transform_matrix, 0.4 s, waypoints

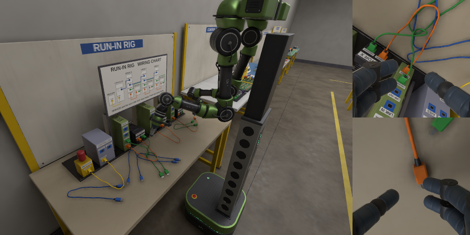R 421 -238 60, 8 -9 -99, 79 62 0, 27, tips 0 -23 145, 12 22 147, -12 21 146. L 346 449 243, 41 -7 -91, -41 87 -26, 31, tips 0 24 145, 12 -23 147, -12 -23 146. Base. Camera -258 1066 843, 50 -71 -50, -80 -60 5
right matrix: -0.611 0.788 0.076 0.421 0.782 0.616 -0.094 -0.238 -0.121 0.002 -0.993 0.060; gripper: 0.027; thumb: 0.000 -0.023 0.145; index: 0.012 0.022 0.147; middle: -0.012 0.021 0.146
left matrix: -0.813 -0.412 0.411 0.346 -0.480 0.874 -0.073 0.449 -0.329 -0.257 -0.909 0.243; gripper: 0.031; thumb: 0.000 0.024 0.145; index: 0.012 -0.023 0.147; middle: -0.012 -0.023 0.146
base: 0.000 0.000 0.000

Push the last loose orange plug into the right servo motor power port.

right matrix: -0.690 0.719 0.084 0.424 0.714 0.695 -0.086 -0.228 -0.121 0.001 -0.993 0.059
left matrix: -0.813 -0.412 0.412 0.345 -0.480 0.874 -0.073 0.449 -0.330 -0.257 -0.908 0.243; gripper: 0.030
